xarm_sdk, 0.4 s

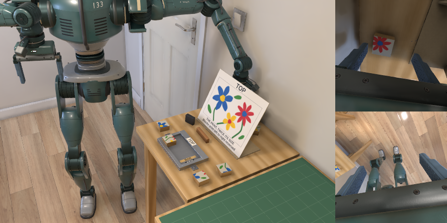R 396 -129 1147, 0 0 -100, 0 -100 0, 110. L 215 643 855, 0 0 -100, 28 -96 0, 91. Base. Camera 1357 113 1666, -80 15 -58, 16 99 3
right.set_servo_cartesian([395.8, -129.4, 1147.2, -180.0, 0.0, 0.0])
right.set_gripper_position(850)
left.set_servo_cartesian([215.2, 643.3, 854.9, 180.0, 0.0, 16.0])
left.set_gripper_position(702)
base.move(0.0, 0.0, 0.0)

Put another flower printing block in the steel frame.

right.set_servo_cartesian([395.7, -129.4, 1147.1, -180.0, 0.0, 0.0])
left.set_servo_cartesian([213.9, 644.6, 840.6, 180.0, -0.1, 16.0])
base.move(-0.1, 0.1, 0.0)
